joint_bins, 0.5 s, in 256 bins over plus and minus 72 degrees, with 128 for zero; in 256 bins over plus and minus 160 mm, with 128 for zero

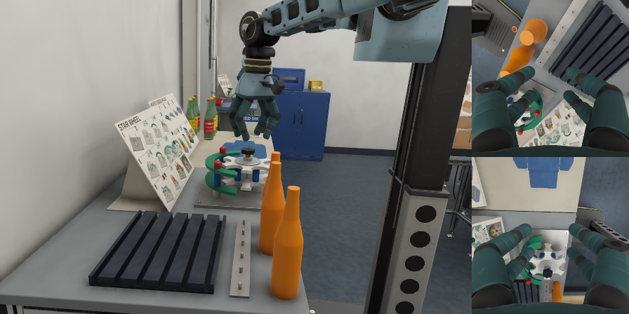R joints 95 64 -105 104 -91 81 32, 462 -307 317, -2 -3 -100, -99 -14 2, 45, tips 19 -31 131, 19 31 131, -19 31 131, -19 -31 131. L joints 69 79 -87 119 78 -74 -100, 394 316 268, 3 -4 -100, 78 62 0, 38, tips 18 27 131, 19 -27 131, -19 -27 131, -19 27 131. Torso joints 926. Base. Camera 331 1049 426, 13 -95 -29, -99 -15 4

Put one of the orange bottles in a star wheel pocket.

128 128 128 128 128 128 128 104 128 128 128 128 128 128 128 128 128 128 128 128 118 156 124 124 132 143 110 87 128 128 128 128 128 128 128 128 128 128 128 128 128 128 128 128
